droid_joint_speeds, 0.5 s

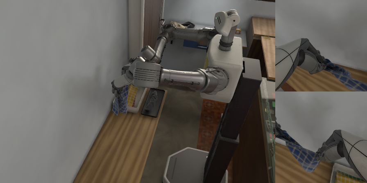R joints 65 44 -76 122 30 -60 110, 593 50 363, -5 53 -85, 100 9 0, 0, tips 17 41 136, 25 53 135, 8 53 136, -12 51 131. L joints 109 66 -120 137 52 -74 149, 589 215 417, 14 -16 -98, -74 -68 0, 0, tips 17 -40 135, 25 -53 135, 7 -53 136, -11 -51 131. Torso joints 912. Base. Camera 178 1222 1371, 21 -72 -66, -96 -29 1

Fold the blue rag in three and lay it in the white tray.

[0.00, 0.00, 0.00, 0.00, 0.00, 0.00, 0.00, 1.00, 0.000, 0.000, 0.000, 0.000, 0.000, 0.000, 0.000, 0.000, 0.000, 0.000, 0.000, 0.000, 0.00, 0.00, 0.00, 0.00, 0.00, 0.00, 0.00, 1.00, 0.000, 0.000, 0.000, 0.000, 0.000, 0.000, 0.000, 0.000, 0.000, 0.000, 0.000, 0.000, 0.000, 0.000, 0.000, 0.000]
